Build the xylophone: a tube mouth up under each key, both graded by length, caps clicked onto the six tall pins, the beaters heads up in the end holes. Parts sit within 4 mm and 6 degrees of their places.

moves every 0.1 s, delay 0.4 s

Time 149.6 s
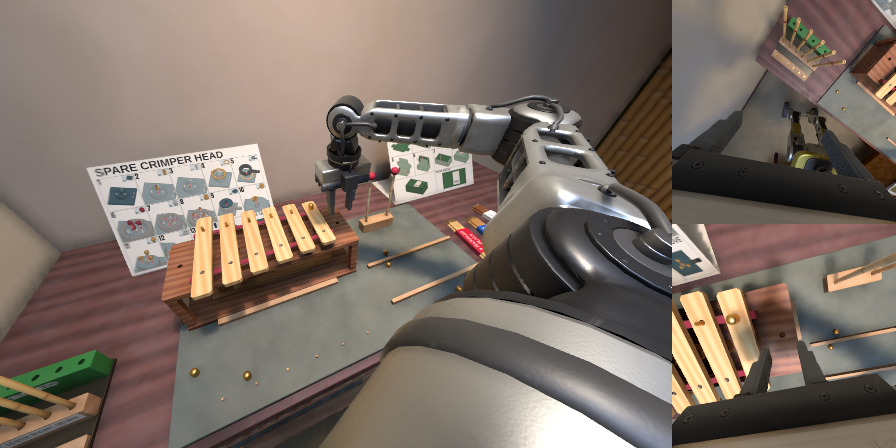C540 R507583358496600508592500540036e578529331 L392519231500600500570500572110e415479164 E454540

R546521483e530508461
R545521483498500500500e527505459
R546521482498500499500e524502458
R546520483e520502457
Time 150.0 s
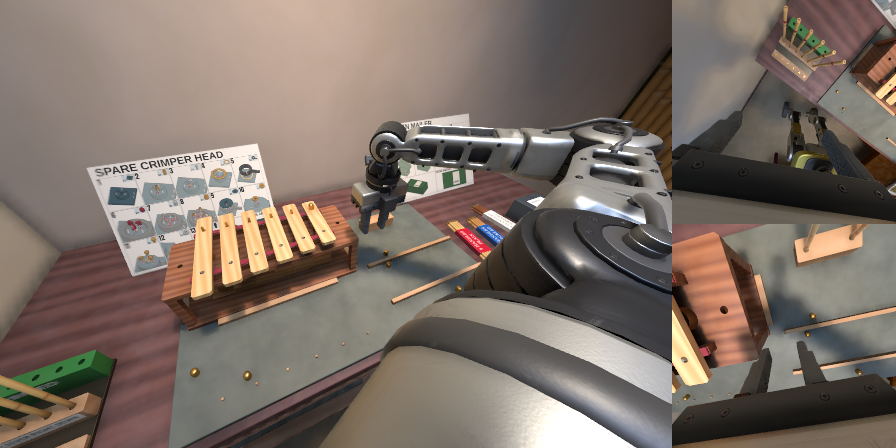C540 R527593351498600505592500540036e594533318 L392519231500600500570500572110e415479164 E454540

R546521483499500499500e516500459
R546520483498501499500e514498459
R547520483e510496462
R546520483499500499500e507495465
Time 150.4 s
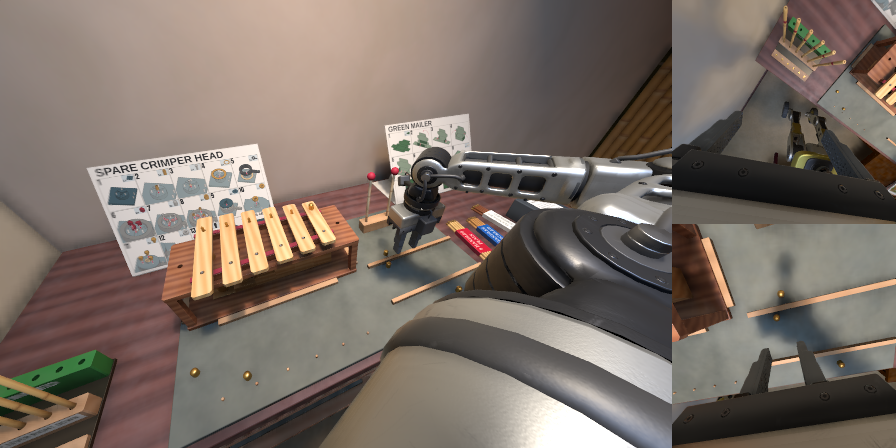C540 R545601344498600503592501540036e606535300 L392519231500600500570500572110e415479164 E454540

R540519485e504497472
R529517489e502499481
R517512493e501500489
R507505497e500500497
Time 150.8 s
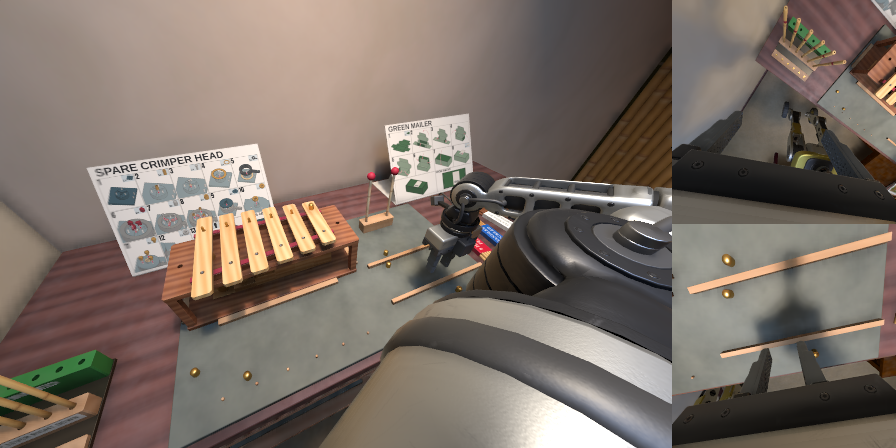C540 R568611336499600501592500540036e612535282 L392519231500600500570500572110e415479164 E454540

Re500501499
R500500500
hold
R500504500
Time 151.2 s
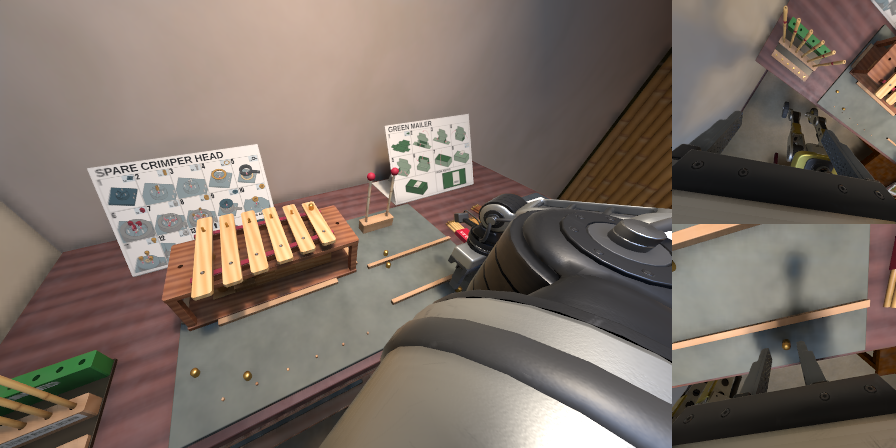C540 R581618331500600500592500540036e614534273 L392519231500600500570500572110e415479164 E454540

R500512500499500500500
R500516500
R500514500
R500510500
